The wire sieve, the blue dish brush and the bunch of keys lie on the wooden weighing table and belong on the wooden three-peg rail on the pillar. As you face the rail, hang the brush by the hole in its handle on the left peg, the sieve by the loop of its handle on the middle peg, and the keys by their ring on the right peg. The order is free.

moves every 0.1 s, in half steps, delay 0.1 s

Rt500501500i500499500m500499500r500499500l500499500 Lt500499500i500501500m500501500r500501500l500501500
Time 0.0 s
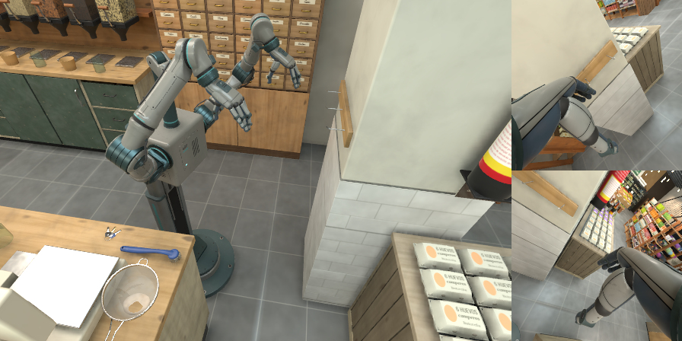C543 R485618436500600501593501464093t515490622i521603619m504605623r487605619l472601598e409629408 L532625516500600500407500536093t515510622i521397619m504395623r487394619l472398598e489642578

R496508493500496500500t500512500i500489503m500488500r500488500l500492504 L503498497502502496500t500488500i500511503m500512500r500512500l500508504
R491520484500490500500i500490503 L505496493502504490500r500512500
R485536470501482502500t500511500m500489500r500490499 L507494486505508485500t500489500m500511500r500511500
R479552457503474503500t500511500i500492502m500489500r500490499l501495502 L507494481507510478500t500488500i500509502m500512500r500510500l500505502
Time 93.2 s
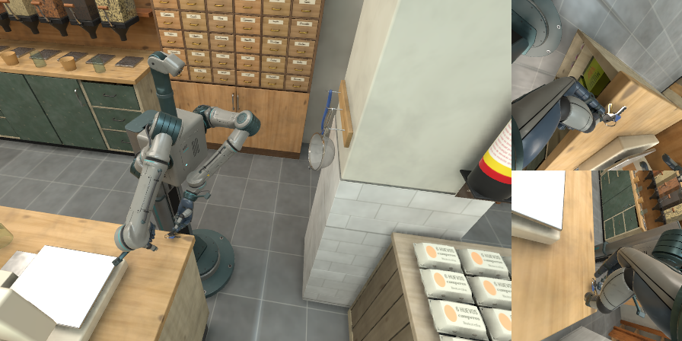C543 R410720389533594512437512577017t515522622i515572623m506537587r492532578l482532570e432625434 L422745423455501410500400500000t516454620i523450620m506451622r492472567l483470558e495665503

L501474504t504480489i497510495m500511493r500499497
L502472506i497511495
L504472507m497510494
L504476507t503485492i499510496m500508495r499500498l500500499
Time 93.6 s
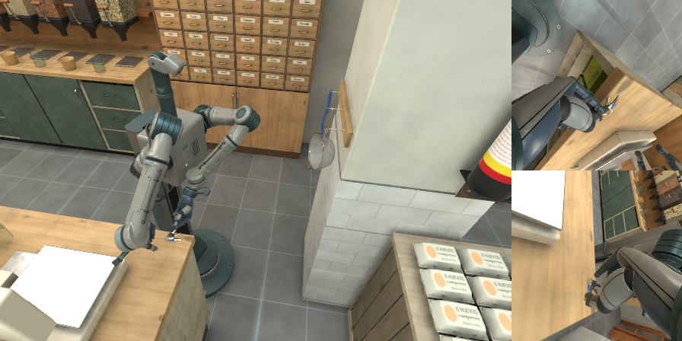C543 R410720389533594512437512577017t515522622i515572623m506537587r492532578l482532570e432625434 L422739424455501410500400499000t515453619i522448620m505452622r492471564l483469557e495660505

L503482503t501494496i500505498m499504498r500501497l500501497
L501490502t499502500i501500500m497498501
Lt499504500i500499500r500499500l501500502
Lm499498501r499499503l501500506
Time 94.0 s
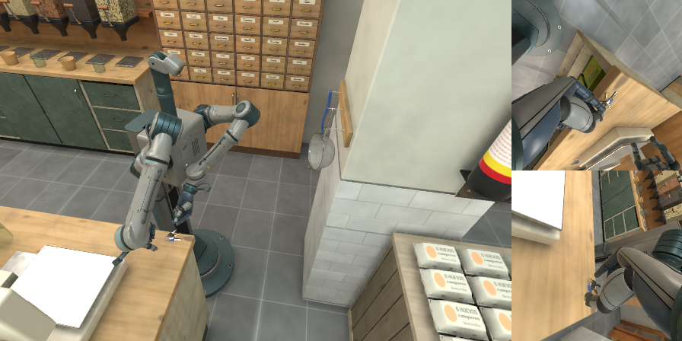C543 R410720389533594512437512577017t515522622i515572623m506537587r492532578l482532570e432625433 L423735425455501410500400499000t515453619i524448620m505451622r492472562l483469554e495656508

Lr499499505l501500507
Lt500502501r499499504l500500506
Lr500499502l500499505
L501502502t499515503i500489503m499486502r500499505l500499507
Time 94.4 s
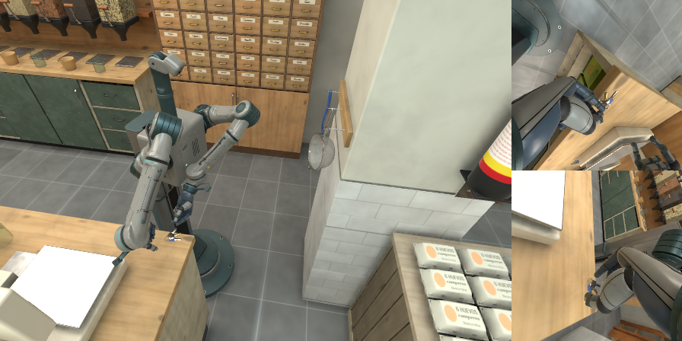C543 R410720389533594512437512577017t515522622i515572623m506537587r492532578l482532570e432625434 L423735425455500410500400500000t516456619i525446620m504450622r492471569l483469560e495657508

L505502511t499521502i502482503m500481502l500499506
L512506521i501485502m501482500e513500515
L518514526500504500500t500509500i499492500m502490499r499499503e521510521
L517524524500508500500r499499503l500499502e527524522
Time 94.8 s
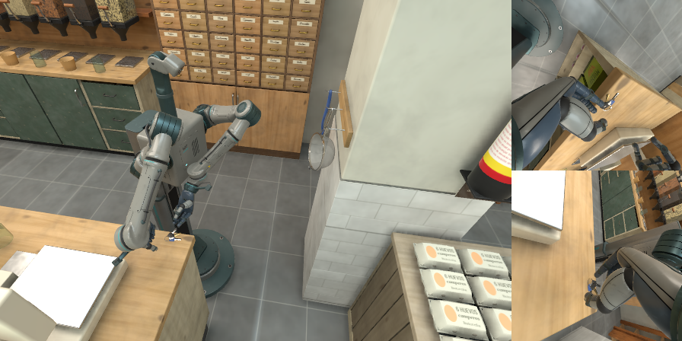C543 R410720389533594512437512577017t515522622i515572623m506537587r492532578l482532570e433625433 L425736428455501411500400499029t515475621i526430624m505431624r492470574l482469566e497658511

L516534512498512501500i499500500m501499500r500499503l500499502e525536514
L511538503498512501500t500500501r500500502l500499502e521540507
L508532500500510500500l500499502e516534506
L506522498500508500500t500499501i499501500m500501500l500500503
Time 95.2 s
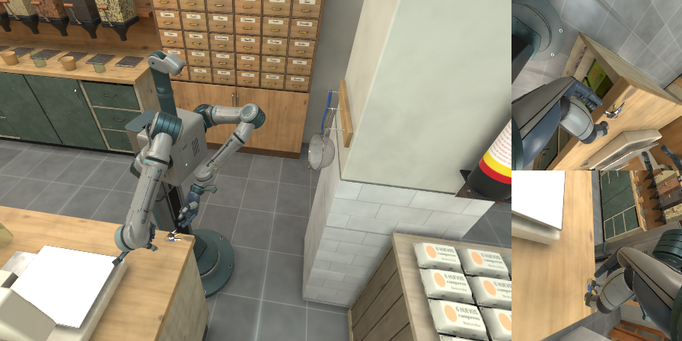C543 R410720389533594512437512577017t515522622i515572623m506537587r492532578l482532570e433625433 L427743431449500414500400500032t515476622i524429623m506429623r491469577l482468568e501664513

Lt500499500l500500501
Ll500500501
L500500500
hold
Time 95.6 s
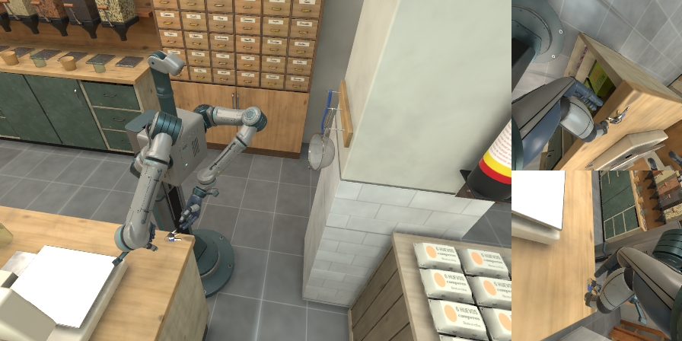C543 R410720389533594512437512577017t515522622i515572623m506537587r492532578l482532570e433625433 L428745431446500416500400500030t515475622i523430623m506430623r491469578l482468570e503667513

hold
Lt500503501i500495500m500503498
Lt500514502i498484500m499513493
Lt500526501i496473497m499523481
Lt500529499i495473495m500525473
Lt500522498i494482496m501519474
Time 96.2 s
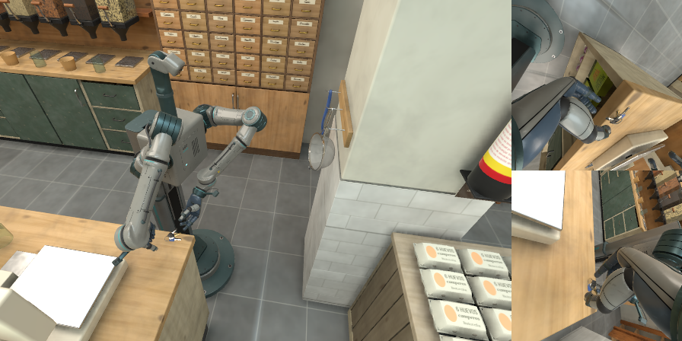C543 R410720389533594512437512577017t515522622i515572623m506537587r492532578l482532570e433625433 L428745431446500416500400500044t515488624i522414623m505444615r491469578l482468570e503667513

Lt500511498m501510483
Lm501505491
hold
Lt500495500i499505502
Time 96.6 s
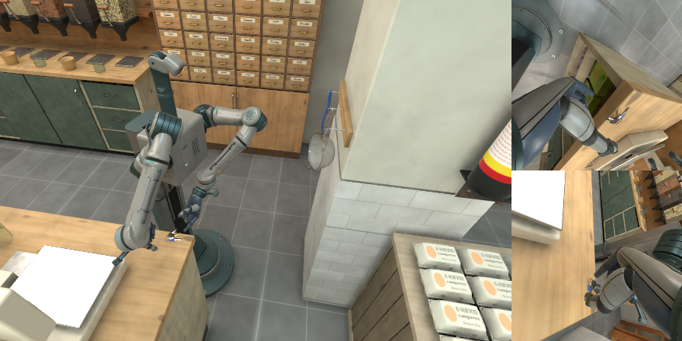C543 R410720389533594512437512577017t515522622i515572623m506537587r492532578l482532570e433625433 L428745431446500416500400500065t515509622i516397619m506463589r491469578l482468570e503667513

Lt500488500i499511503
Lt500488500i499511503
Lt500489500i500511503
Lt500488500i500511502
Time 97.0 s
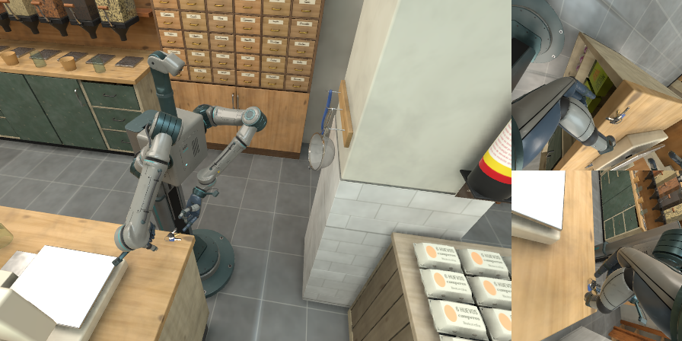C543 R410720389533594512437512577017t515522622i515572623m506537587r492532578l482532570e433625433 L428745431446500416500400500050t515499622i515406621m506464587r491469578l482468570e503667513

Lt500490500i500512501
Lt500492500i500512501
Lt500495500i500512500
Lt500496500i500510500
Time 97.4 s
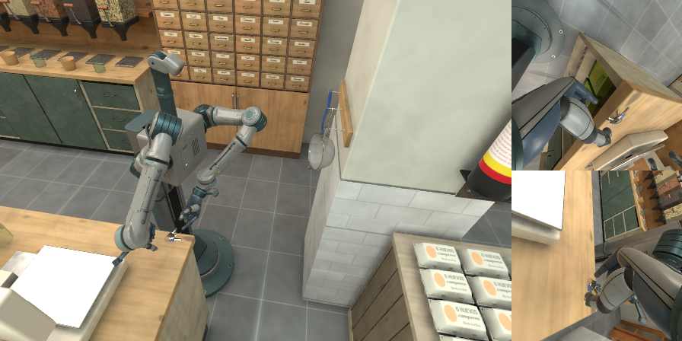C543 R410720389533594512437512577017t515522622i515572623m506537587r492532578l482532570e433625433 L428745431446500416500400500030t515487622i515420623m506464587r491469578l482468570e503667513

Lt500495500i500507500
Lt500493500i500507500
Lt500492500i500507499
Lt500492500
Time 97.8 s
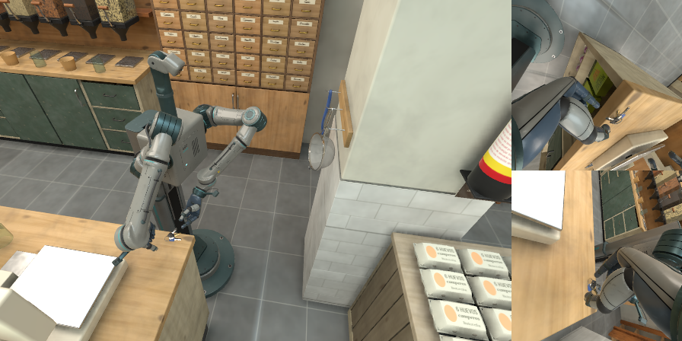C543 R410720389533594512437512577017t515522622i515572623m506537587r492532578l482532570e433625433 L428745431446500416500400500019t515481622i515431623m506464587r491469578l482468570e503667513

Lt500492500i500501500
Lt501495498i501505499m500500499r500500499l501500500
Lt500496499i500499500m500500499r500500499l500500501
Lt500495499i500502500
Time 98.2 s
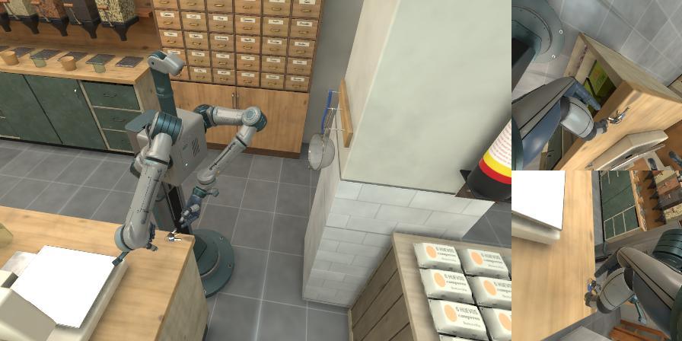C543 R410720389533594512437512577017t515522622i515572623m506537587r492532578l482532570e433625433 L428745431446500416500400500007t515472622i516436622m506464587r491469578l482468570e503667513

Lt501486496i501510498m500501497r500501496l501501498
Lt500498501i500499500m500500501r500499500l501500501
Lt500496500i500502500m500500501r500500501l501500501
Lt499506502i499494501l500499502
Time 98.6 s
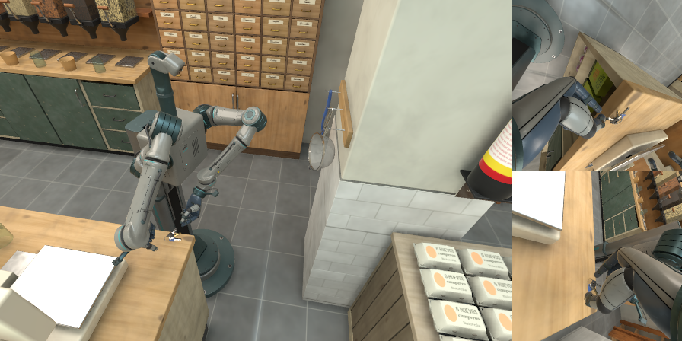C543 R410720389533594512437512577017t515522622i515572623m506537587r492532578l482532570e433625433 L428745431446500416500400500000t516462620i516443621m506464585r491469577l482468569e503667513

hold
hold
hold
hold
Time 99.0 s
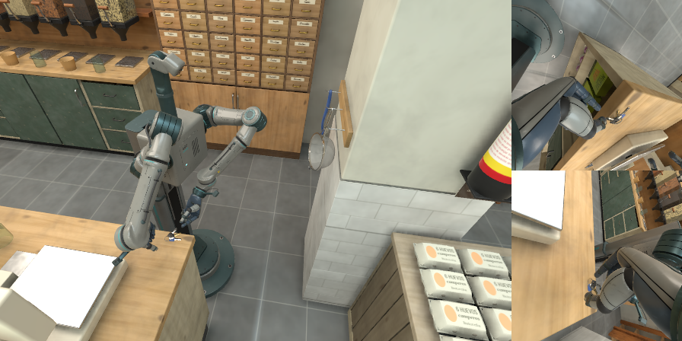C543 R410720389533594512437512577017t515522622i515572623m506537587r492532578l482532570e433625433 L428745431446500416500400500002t515468622i516437622m506464586r491469579l482468570e503667513

L496500495
L492500488500502500500
L490500486
L490500486
L490500486500502500500
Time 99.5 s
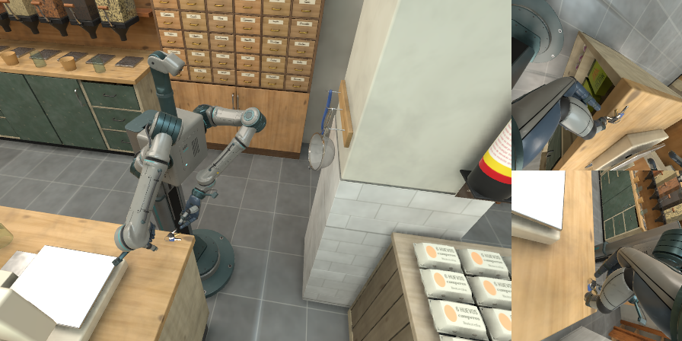C543 R410720389533594512437512577017t515522622i515572623m506537587r492532578l482532570e433625433 L426745428445500416500400500003t515468622i516437622m506464586r491469579l482468570e501667511

L492500486
L492500486
L490500486500502500500
L490500486
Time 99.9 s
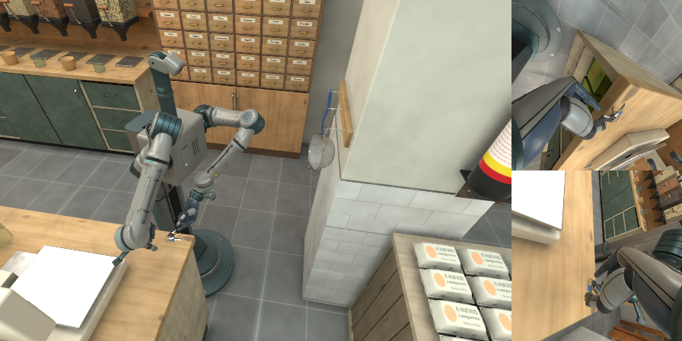C543 R410720389533594512437512577017t515522622i515572623m506537587r492532578l482532570e433625433 L424746426444500417500400500003t515468622i516437622m506464586r491469579l482468570e500667509

L493500490
L496500493
L499500498
hold
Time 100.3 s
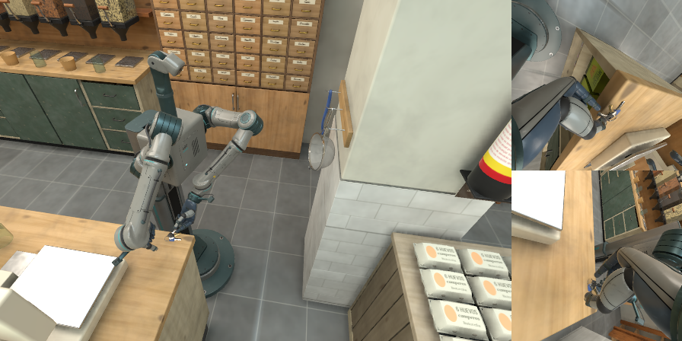C543 R410720389533594512437512577017t515522622i515572623m506537587r492532578l482532570e433625433 L423746423444500417500400500003t515468622i516437622m506464586r491469579l482468570e499667506

hold
L497500497502498499500
L496498495502496499500
hold
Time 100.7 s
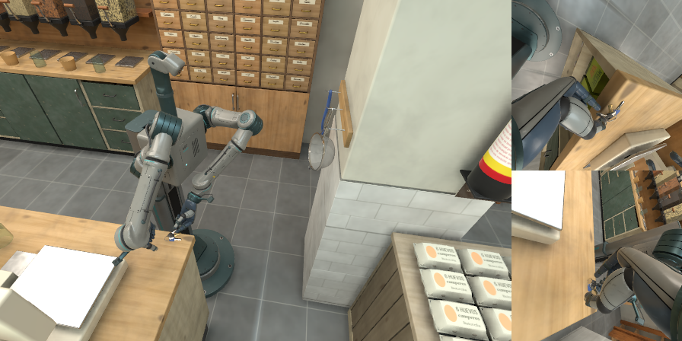C543 R410720389533594512437512577017t515522622i515572623m506537587r492532578l482532570e433625433 L423745423445501417500400499003t515468622i516437622m506464586r491469579l482468570e498667506

L498500499
hold
Lt500495500i501505499
hold
hold
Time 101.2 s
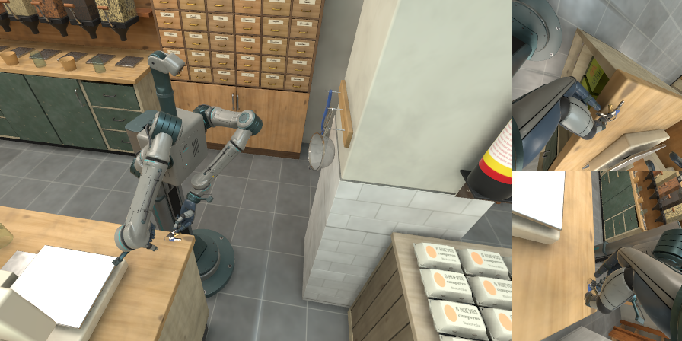C543 R410720389533594512437512577017t515522622i515572623m506537587r492532578l482532570e433625433 L422746423445501416500400499000t515466622i516438622m506464586r491469579l482468570e497666505

Lt500497500i500498500
Lt500497501
Lt500497500i499492501
Lt500496500i499491501
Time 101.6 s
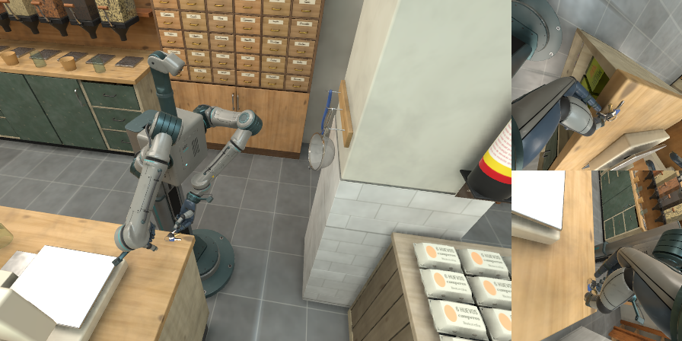C543 R410720389533594512437512577017t515522622i515572623m506537587r492532578l482532570e433625433 L422745423445501416500400499000t515462622i516439622m506464587r491469579l482468570e497666505

Lt500495499i499491501
Lt500495500
Lt500498499i500498501r500500499
L499500498t500496498i500501500m500502496r500501496l501501498
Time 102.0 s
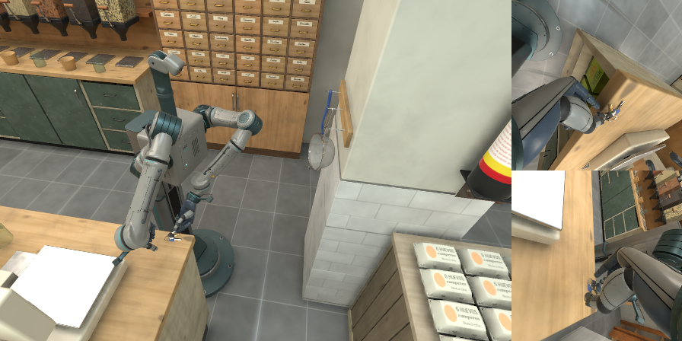C543 R410720389533594512437512577017t515522622i515572623m506537587r492532578l482532570e433625433 L422745423445501416500400499000t515460622i515432622m506463587r491469579l482468570e497666505

Lt500495498i500503500l501501496
Lm500502496r500501496
Lm500502496r500501496l501500497
Lt500496499i501503500m500502496r500501496l501500497
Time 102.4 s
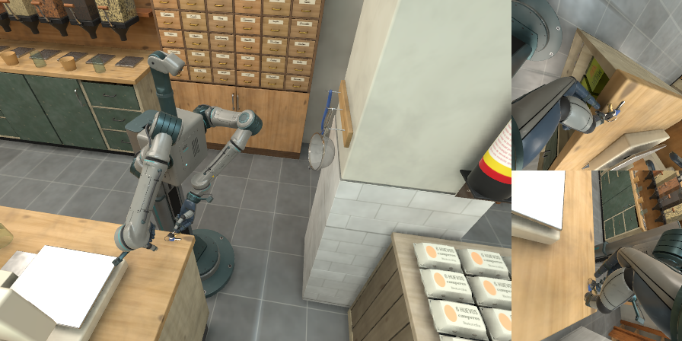C543 R410720389533594512437512577017t515522622i515572623m506537587r492532578l482532570e433625433 L422745423445501416500400499000t516458621i515433623m506464585r491470575l482469567e497666505

Lt500495499m500502496r500501496
Li501503500m500502496r500500497
Lt499495499i500504500m501502496r500500497
Lm501502496l501500500
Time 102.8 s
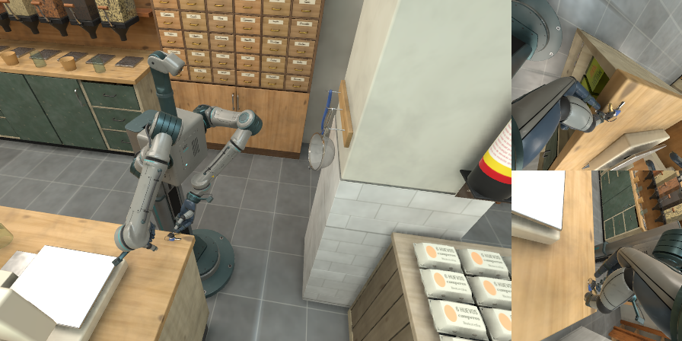C543 R410720389533594512437512577017t515522622i515572623m506537587r492532578l482532570e433625433 L422745423445501416500400499000t516457622i516434623m506464583r492471571l482469564e497666505

Lt499495498m501502496l501500500
Lt499494498i500503499l501500500
hold
hold
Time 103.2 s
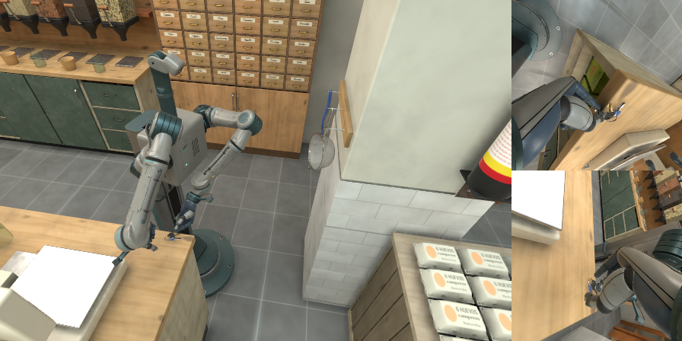C543 R410720389533594512437512577017t515522622i515572623m506537587r492532578l482532570e433625433 L422745423445501416500400499000t517456621i516437622m506464582r492470570l483469563e497666505

Li500502500r500500498
Lm500502496l501500500
Li500502500
hold
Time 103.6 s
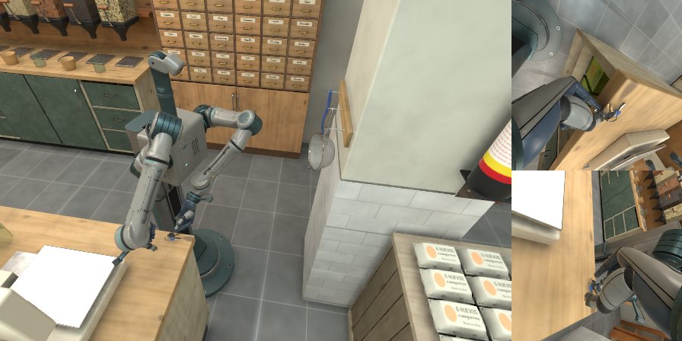C543 R410720389533594512437512577017t515522622i515572623m506537587r492532578l482532570e433625433 L422745423445501416500400499000t517455621i516438622m506464582r492471570l483469562e497666505

Lt499494498i500503499
Lt499493498
Li500504499r500500498l501500500
Lt500490497i501507499r500500497
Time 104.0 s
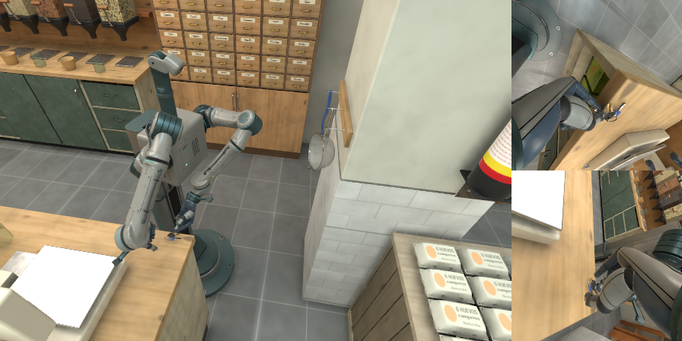C543 R410720389533594512437512577017t515522622i515572623m506537587r492532578l482532570e433625433 L422745423445501416500400499000t517454621i516439622m506464581r492471570l483469562e497666505

Lt500484493i502513497m501501496l501500499
Lt501482491i503515496r499500496l501500497
Lt501480491i503516495r499501496
Lm500501496r500500496l500500497
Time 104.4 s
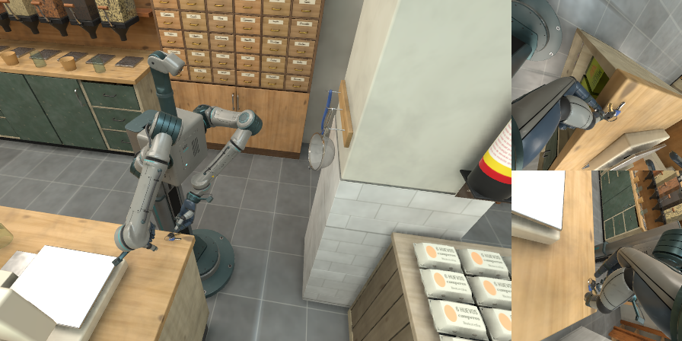C543 R410720389533594512437512577017t515522622i515572623m506537587r492532578l482532570e433625433 L422745423445501416500400499000t517453622i517441622m506463581r492471567l483469559e497666505

Lr500500496
hold
L501496496
L501490496
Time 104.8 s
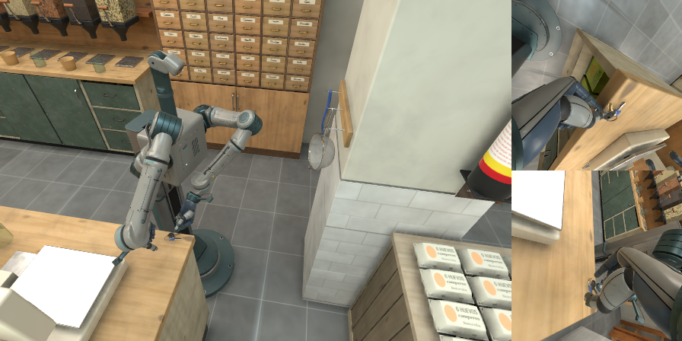C543 R410720389533594512437512577017t515522622i515572623m506537587r492532578l482532570e433625433 L422745423445501416500400499000t517452622i517441622m506463580r492471564l482469557e497666505

L501484496m501501496
L499480496
L499478496
L499480498
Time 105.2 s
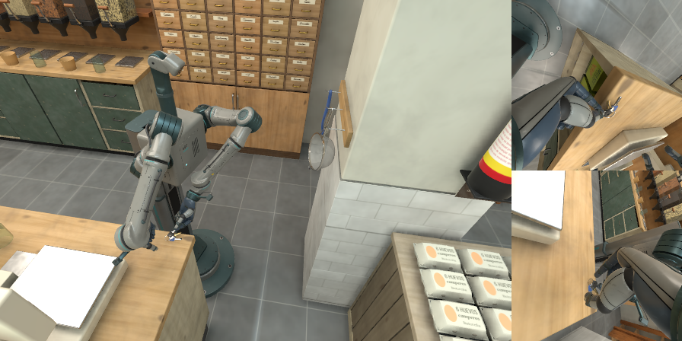C543 R410720389533594512437512577017t515522622i515572623m506537587r492532578l482532570e433625433 L422742422445501416500400499000t518451622i517440622m506463579r492471564l482469557e497663506

L500484500t499488495i501512497m500501496l501500500
L500484500t498492497i500507498
L498488501
Li501506499l501500501
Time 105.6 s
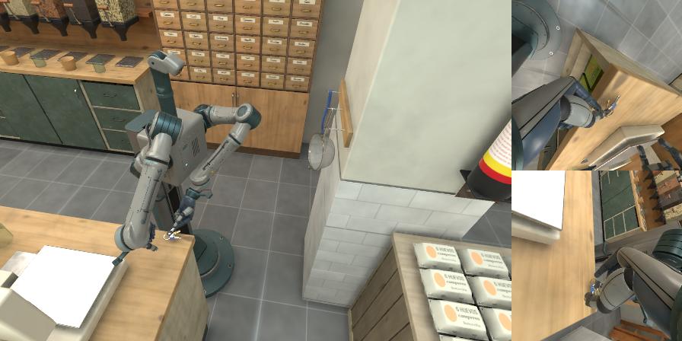C543 R410720389533594512437512577017t515522622i515572623m506537587r492532578l482532570e433625433 L422738422445501416500400499000t517453622i516440622m506463577r492471564l483469557e496660507

Lm501502498r499500500
hold
hold
L510494499496494499500
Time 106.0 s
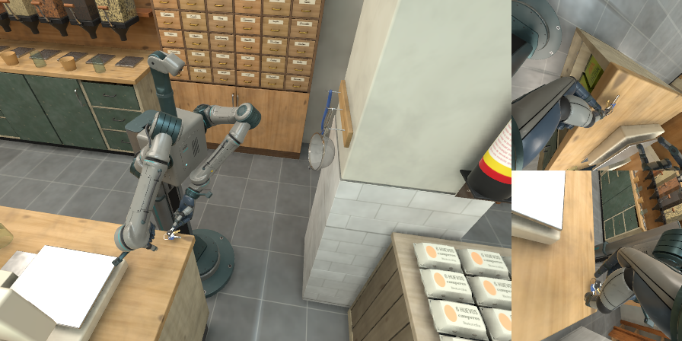C543 R410720389533594512437512577017t515522622i515572623m506537587r492532578l482532570e433625433 L422738422445501416500400499000t518453623i516440622m506464577r492471564l483469557e496659507

L520486497493488496500
L529480494488482495500
L537474492485478492500e501488510
L545470489483474490500e496482509
